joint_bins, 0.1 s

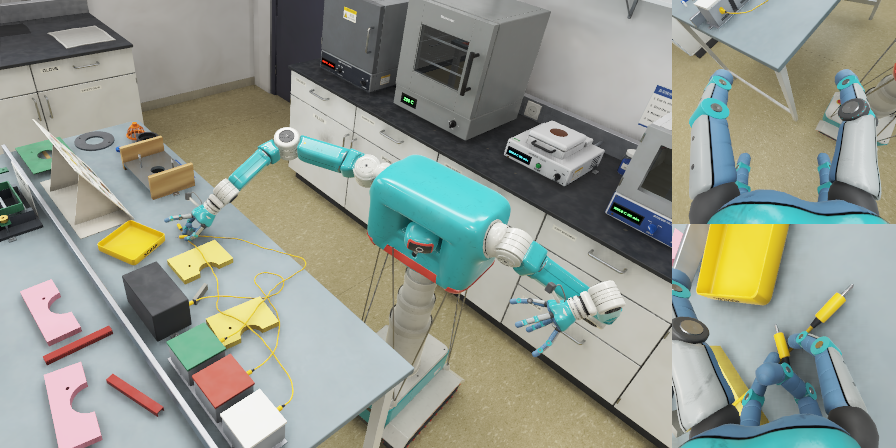R joints 59 88 -75 79 -113 31 47, 578 -639 16, 66 -25 -71, -66 25 -71, 67, tips 0 -98 105, 15 0 124, 0 -17 79, -16 0 125. L joints -26 57 71 127 -57 94 -89, 239 447 188, 51 -59 -62, -43 -80 40, 126, tips 0 73 123, 73 0 123, 0 -73 123, -73 0 123. Torso joints 369. Base. Camera 1316 645 1214, -61 -50 -61, -68 73 8

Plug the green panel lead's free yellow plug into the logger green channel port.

128 128 128 128 128 128 128 136 128 128 128 128 128 128 128 128 128 128 128 128 128 128 128 128 128 128 128 255 128 128 128 128 128 128 128 128 128 128 128 128 128 128 128 128
